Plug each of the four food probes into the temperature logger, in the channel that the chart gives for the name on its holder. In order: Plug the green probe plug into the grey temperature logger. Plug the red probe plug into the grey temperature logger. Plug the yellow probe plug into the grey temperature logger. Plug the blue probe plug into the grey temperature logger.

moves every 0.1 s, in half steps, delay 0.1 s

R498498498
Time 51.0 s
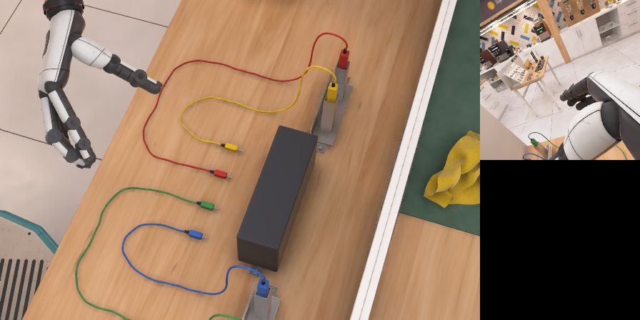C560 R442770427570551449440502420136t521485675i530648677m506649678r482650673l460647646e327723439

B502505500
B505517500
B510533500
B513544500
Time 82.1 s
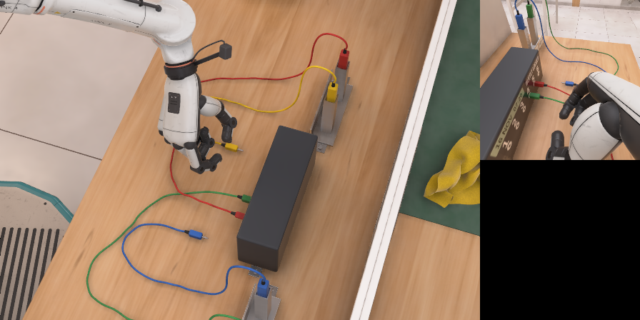C560 R480858467551585493457519412012t524543654i525591656m509562605r486558593l469556584e376743474

R496550558482496504500
R499548534486498503500
R498540516490498501500
R499526506494498501500
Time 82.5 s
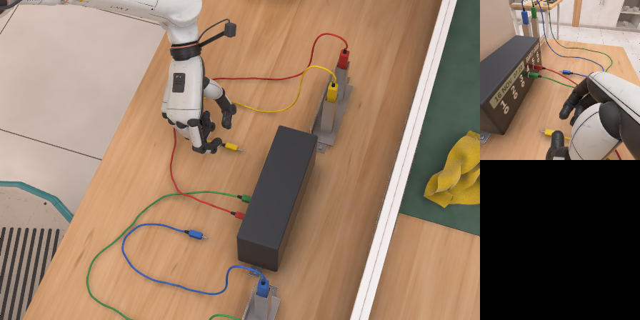C560 R480868479548586482458504409012t524543654i525591656m509562605r486558593l469556584e383754486

R498514502496498502500
hold
hold
hold
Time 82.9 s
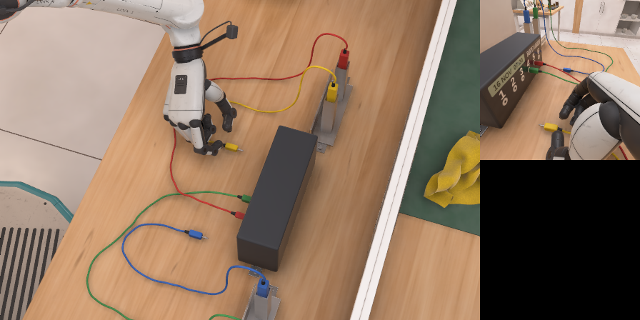C560 R480872480547586479459500409012t524543654i525591656m509562605r486558593l469556584e385758488

R498500498
R500502496
R503506494
R505506494
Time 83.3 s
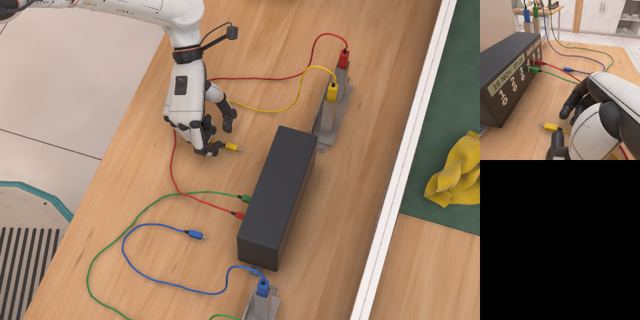C560 R480872480547586479459500409012t524543654i525591656m509562605r486558593l469556584e385758488

R503506494498502500500
R503506492
R505508494500500498500
R504508496
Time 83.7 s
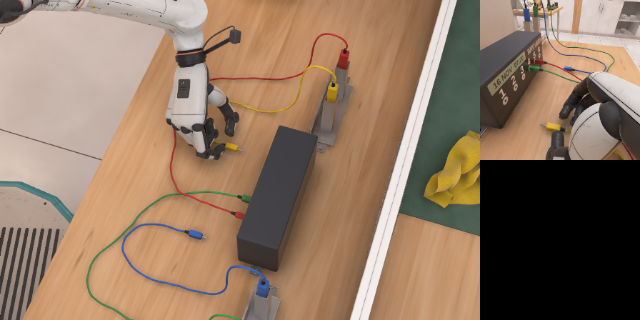C560 R481874478547585478458500409012t524543654i525591656m509562605r486558593l469556584e386760488

R502508498
R502508496
R500508496
R498508498
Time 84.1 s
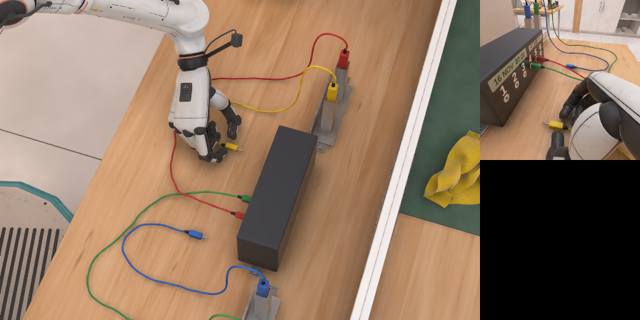C560 R482876478548585478459500409012t524543654i525591656m509562605r486558593l469556584e388762488

R498508500
R498510498
R498498498
hold
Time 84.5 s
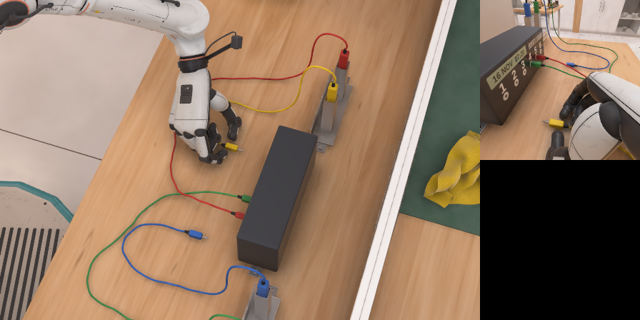C560 R482878478548585478459500409011t524543654i525590656m509562605r486558593l469556584e388763488

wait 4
Rt500502501i500498501
Rt500504500i500496500
Rt500504500i500495500
Rt500504500i501495500
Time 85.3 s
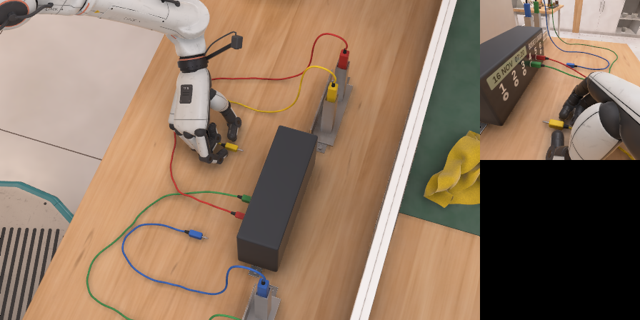C560 R482877478548585478459500409009t524545655i525589657m509562605r486558593l469556584e388762488

Ri501495500
Rt500502500i501495500
Rt499503500i500495500
Rt500503500i500495500
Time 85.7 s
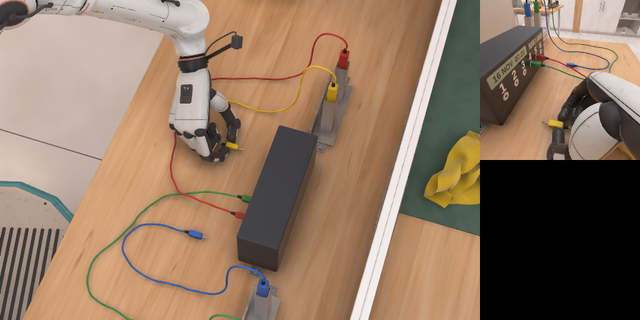C560 R482878478548585478459500409002t525548655i526583657m509562605r486558593l469556584e388762488

Rt500499500i500499500
Rt501507496i502493495m500500498r500500499l501500499
Rt502515492i503485491m500499495r500500496l501501496
Ri503486492
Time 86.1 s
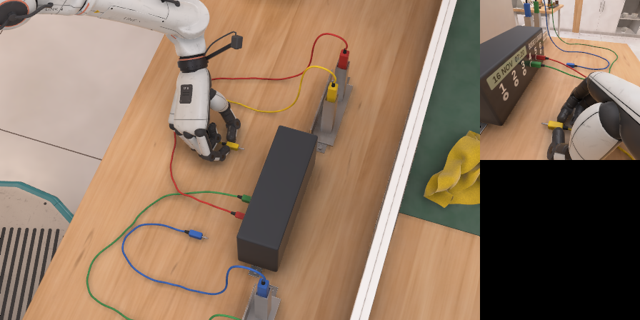C560 R482878478548585478459500409000t525549654i526580657m509562605r486558593l469556584e388762488

Rt501510496i502490495m500500495r500500496l501501496
Rm500500495r500500496l501501497
Rr499500496l501501497
Ri501490495m500500496r499501496l500501497
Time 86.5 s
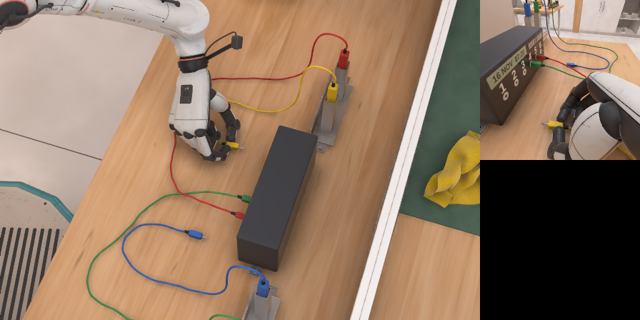C560 R482878478548585478459500409000t525551654i527579656m509561598r486558588l470557579e388762488

Rm500500496r500501496l500501497
hold
Rm500501496r500501496l500501497
hold
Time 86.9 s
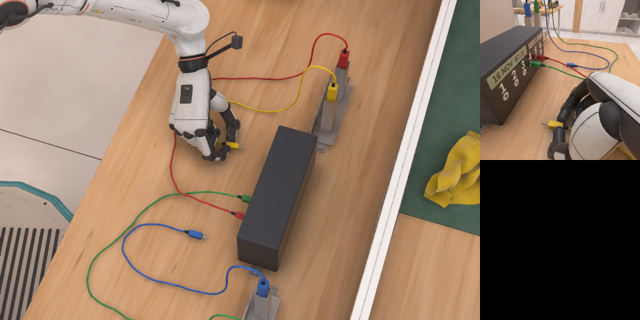C560 R482878478548585478459500409000t525551654i527579656m509561593r486558583l470558575e388762488

R498492498
R498484498m500502498r499502498l500500499
R498472496
R497462492498500502500
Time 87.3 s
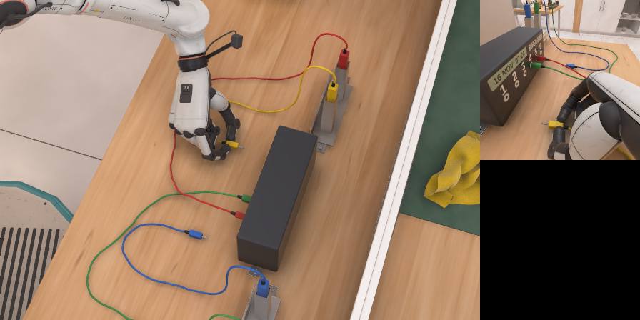C560 R482876478548585478459500409000t525551654i527579656m509563590r486559580l469559573e388762488

R498452484494502503500
R499448472490502503500t501511496i501489495
R500450454486504503500t502513494i502487493
R502456436483504504500t502516493i503485492
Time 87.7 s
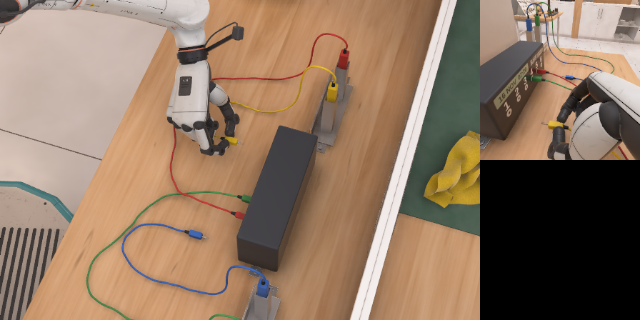C560 R482867475546585475458496409000t525551654i526579656m509564589r485560579l469559573e385758486

R507474428482504504500t503518491i504483490
R509492427482504504500t503520490i504481488
R512512439484504502500t503522488i504478486
R517520451484504502500
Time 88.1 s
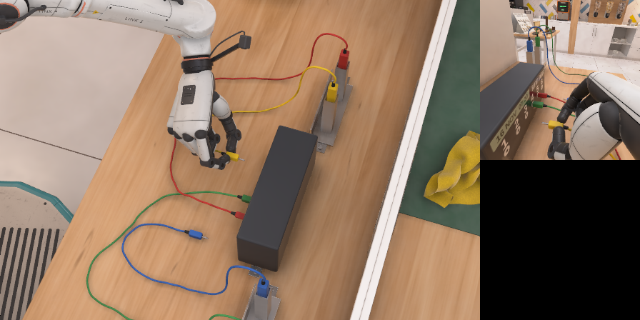C560 R483861460542583463457483412000t525551654i526579656m509564589r485560579l469559573e387758482

R517524466486504503500
R516522479490502501500
R509514489492502501500t503521489i503480487r500501499
R504508496t502517492i502483490m500501498l500501499
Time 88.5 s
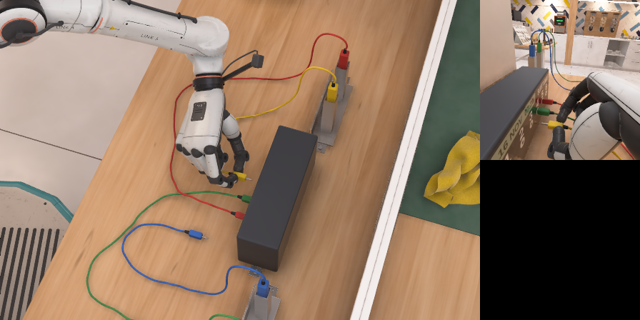C560 R487866451539580455455474415000t525551654i527579656m509564589r485560579l469559573e393766481

R502504498498500500500t501513494i501487493m500501497r500502498l500501498
Rt501509496i501490495m500500498
Rm500499500l501500500
Rm500499502r500500501
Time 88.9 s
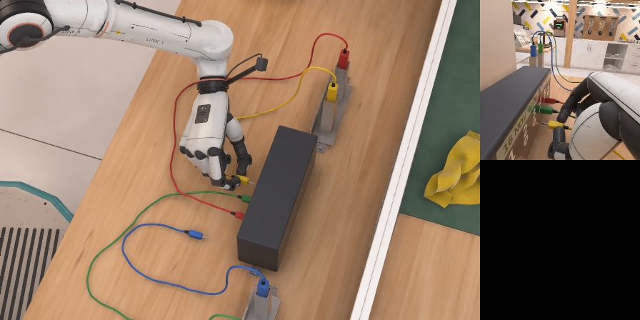C560 R488867451538579453455471416000t524551654i526579657m509565587r486562578l468560571e395769482

hold
R500496498
R506496497500498500500
R509496495
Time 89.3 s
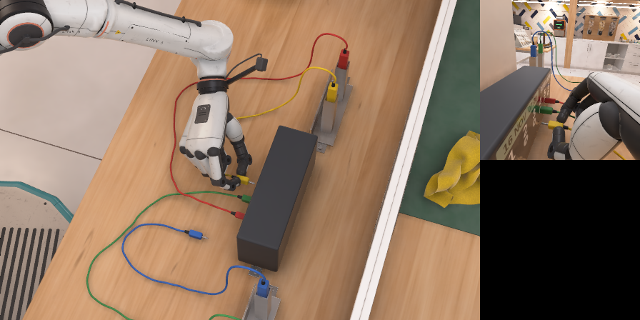C560 R488867451538579453455471415000t525551654i527579657m509564589r486562579l469560572e395769482

R509498495500498500500
R508498497
R506498497
R506498497
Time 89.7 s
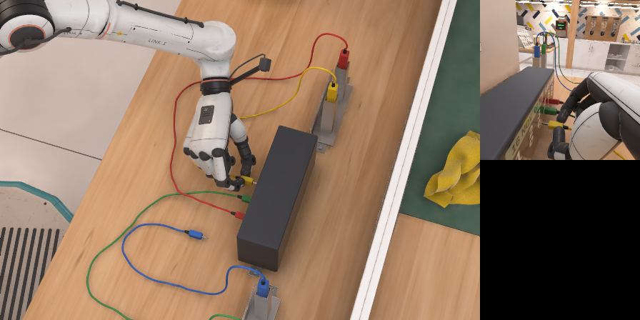C560 R491867450539579453456471415000t525551654i527579657m509564589r486562579l469560572e395770481

R506498497
R506496497
R505496494
R504498496t502511495i502489493
